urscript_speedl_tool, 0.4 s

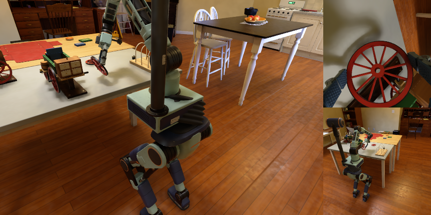R -333 413 1062, -11 79 -60, 41 -52 -75, 126. Base. Camera 1320, 2 54 84, 100 -3 0

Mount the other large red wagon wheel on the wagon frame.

speedl(in_tool([-0.072, 0.066, 0.090, -0.17, -0.74, -0.29]), a=5)
rq_move(39)
set_base([0.000, 0.000, 0.000])
